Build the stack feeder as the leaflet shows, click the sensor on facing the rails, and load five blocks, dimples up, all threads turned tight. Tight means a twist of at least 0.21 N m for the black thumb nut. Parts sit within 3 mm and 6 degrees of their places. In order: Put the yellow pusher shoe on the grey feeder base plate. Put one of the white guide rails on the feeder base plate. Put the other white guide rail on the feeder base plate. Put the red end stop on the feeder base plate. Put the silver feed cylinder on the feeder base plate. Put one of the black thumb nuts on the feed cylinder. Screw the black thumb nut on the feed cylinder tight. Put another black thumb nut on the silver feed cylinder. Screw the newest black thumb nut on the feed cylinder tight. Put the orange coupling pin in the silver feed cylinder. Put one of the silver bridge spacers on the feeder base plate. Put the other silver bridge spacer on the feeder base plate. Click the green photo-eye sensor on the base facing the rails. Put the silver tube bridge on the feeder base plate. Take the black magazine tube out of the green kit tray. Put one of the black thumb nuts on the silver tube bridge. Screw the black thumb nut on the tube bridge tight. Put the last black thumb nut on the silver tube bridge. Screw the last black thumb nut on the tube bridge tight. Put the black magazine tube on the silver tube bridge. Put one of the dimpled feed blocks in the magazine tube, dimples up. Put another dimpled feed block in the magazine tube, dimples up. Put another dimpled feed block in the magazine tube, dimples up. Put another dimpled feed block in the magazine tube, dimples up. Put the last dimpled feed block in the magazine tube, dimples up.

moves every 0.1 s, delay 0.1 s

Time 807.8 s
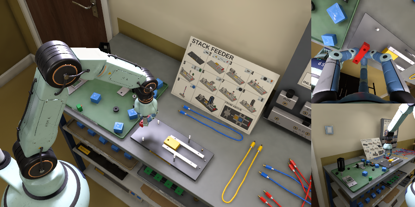C553 R494774429499600500581501442010t500481647i505507643m492507643e435655399

R550501465
R550501464t500515493i496488495
R549500465500501499500
R550500464
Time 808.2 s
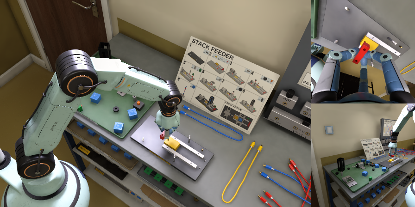C553 R513774416499600500581501441010t500481647i505507643m492507643e444660396

R549501465499501499500
R548501465
R548503466499501499500
R543513469
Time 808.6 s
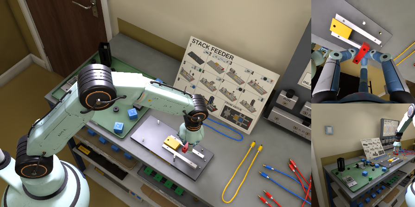C553 R534774400499600500580501440010t500481647i505507643m492507643e457668390

R535525475500501499500
R522531484
R508529494
R501518500i496488495m504491496
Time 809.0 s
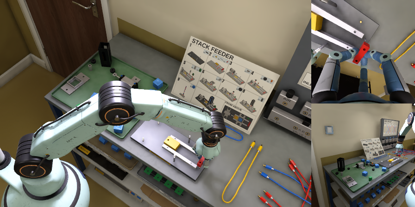C553 R547785391499600500579501439010t500481647i505507643m492507643e470680386

R499506501
hold
hold
hold
hold
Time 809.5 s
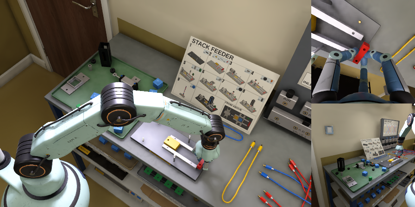C553 R547788391500600500579500439010t500481647i505507643m492507643e471682386

hold
R501501501501500502500
R503502502504499505500
R503504502505498506500
R502505501i497488496
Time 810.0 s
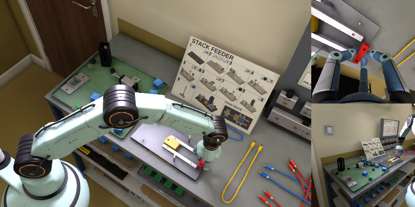C553 R547789391495600504580506440010t500481647i505507643m492507643e473684385

R500505500
R499505500
R500506500
R500506500
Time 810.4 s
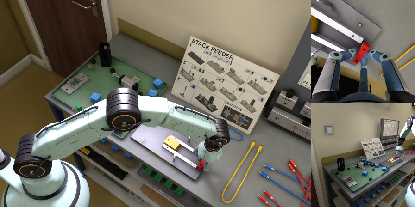C553 R548792392494600505580508441010t500481647i506507644m492507643e475688385

R500506500
R500506500
R500506500i497488495m503491496
R500504500
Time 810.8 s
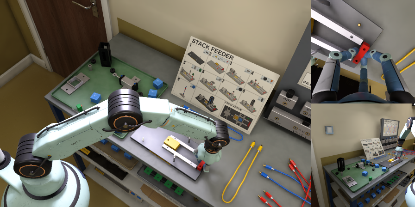C553 R548794392494600505580508441010t500481647i506507644m492507643e476689385

hold
hold
R500500500
hold
hold
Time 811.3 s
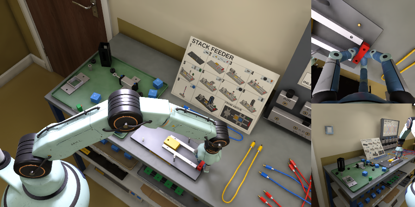C553 R548794392494600505580508441010t500480647i506507644m492507643e476689385

hold
Rt500510496i497495498m502495499
Rt500502500i500499500m500499500
Rt500498500i502501500m498501500
Rt500496500i504502500m497502500
Rt500493499i511505501m492503501
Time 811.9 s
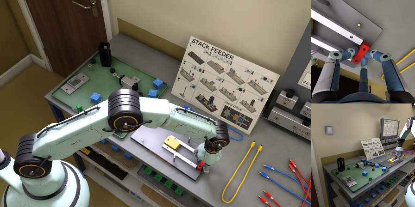C553 R548794392494600505580508441013t500478647i506508644m491508643e476689385

Rt500494499i514505502m489504502
Rt500498499i511503502m491503502
Rt500501500m494502502
Rt500502500i503500501
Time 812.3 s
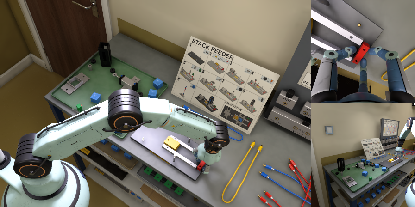C553 R548794392494600505580508441033t500473646i520512646m481512645e476689385

Rm498501501
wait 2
R498475503500497500500t500490500i509505500m490505500
R494452508500493500500t500487500i512507500m487507500
R484454521500488499500m489506500
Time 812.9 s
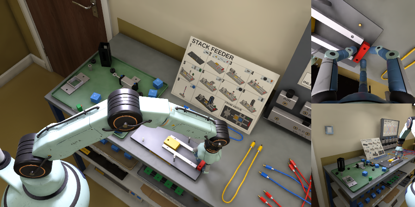C553 R547790392494600505581508442038t500472647i523513646m477514646e474686385

R474469536500483499500
R468484545500481499500
R465495549501481499500
R463499550501481499500
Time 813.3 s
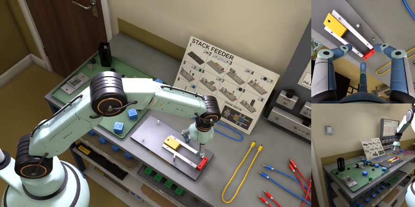C553 R537775406495600503593506463061t500462646i533519646m467519646e463674391

R463500549500482499500
R464500549500482500500
R464500550501481500500
R464500550501481499500
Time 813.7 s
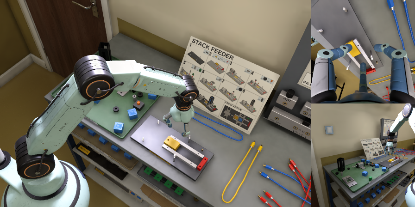C553 R521775428496600502599504491061t500461646i533519646m466520646e453668401

R463500551501481499500
R463499550501481499500
R464500550500481499500
R463500550500481500500
